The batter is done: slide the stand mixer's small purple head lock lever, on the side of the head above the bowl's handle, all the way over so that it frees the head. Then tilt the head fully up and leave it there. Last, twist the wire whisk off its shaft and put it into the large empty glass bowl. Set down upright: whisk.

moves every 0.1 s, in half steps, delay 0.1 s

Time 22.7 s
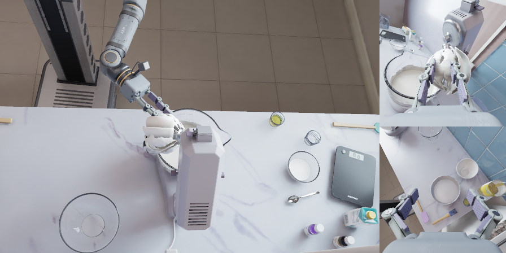C567 R329738326557578474449509415106e311720417 L510744356572508431445447436031e485737475

L468508476474496540500
L468510474474496540500
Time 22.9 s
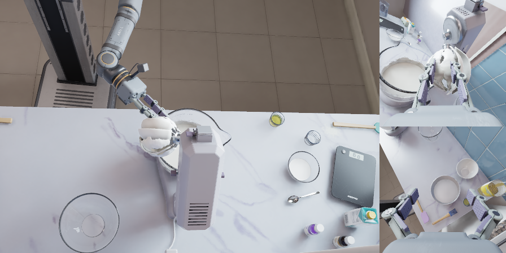C567 R329738326557577474449509415106e311720417 L507745353572512432453436439031e481739473

L468512472476496540500
L466514470478496542500
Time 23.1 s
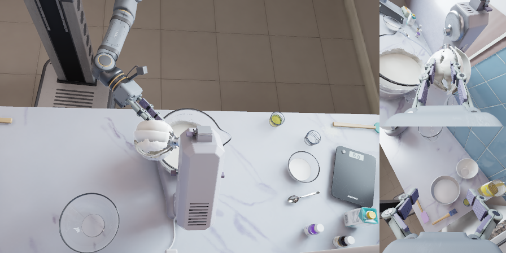C567 R329738326557577474449509415106e311720417 L505746352572514432460429442031e479741472

L464516466478496542500
L464516464478496542500
